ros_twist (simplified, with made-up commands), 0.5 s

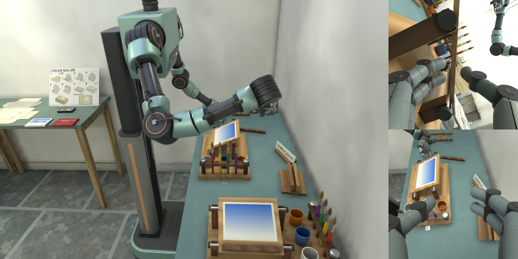R 474 -262 361, 5 79 -61, 100 -4 2, 46, tips 0 -32 145, 12 31 146, -12 31 147. L 336 146 91, 13 -99 6, -42 0 91, 19, tips 0 18 145, 12 -18 147, -12 -17 146. Base. Camera 355 -1141 767, -12 87 -48, 99 10 -6

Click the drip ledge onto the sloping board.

right_twist: {linear: {x: 0.000, y: 0.001, z: 0.000}, angular: {x: 0.00, y: 0.00, z: 0.00}}
right_gripper: {position: 0.046}
right_thumb: {thumb_x: 0.000, thumb_y: 0.000, thumb_z: 0.000}
right_index: {index_x: 0.000, index_y: 0.000, index_z: 0.000}
right_middle: {middle_x: 0.000, middle_y: 0.000, middle_z: 0.000}
left_twist: {linear: {x: 0.003, y: 0.013, z: 0.000}, angular: {x: 0.05, y: 0.02, z: -0.02}}
left_gripper: {position: 0.025}
left_thumb: {thumb_x: 0.000, thumb_y: 0.010, thumb_z: 0.003}
left_index: {index_x: 0.000, index_y: -0.008, index_z: 0.000}
left_middle: {middle_x: 0.000, middle_y: -0.010, middle_z: 0.002}
cmd_vel: {linear: {x: 0.000, y: 0.000}, angular: {z: 0.000}}
